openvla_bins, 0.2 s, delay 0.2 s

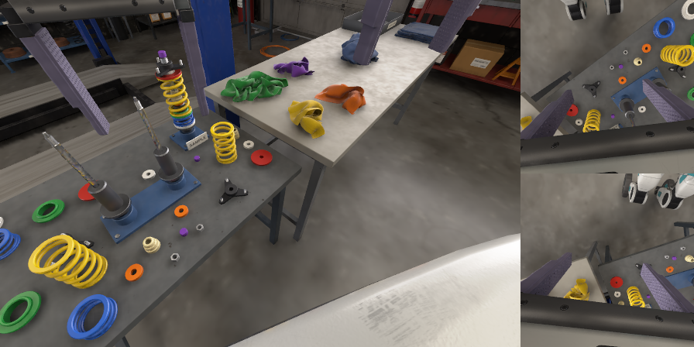R 206 -180 298, 0 65 76, -94 25 -21, 128. L -153 -86 300, 0 65 76, -94 25 -21, 128. Base. Head -19 50. Camera 1315, 0 -65 -76

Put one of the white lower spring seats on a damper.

128 128 128 128 128 128 255 128 128 128 128 128 128 255 166 128 128 128 128
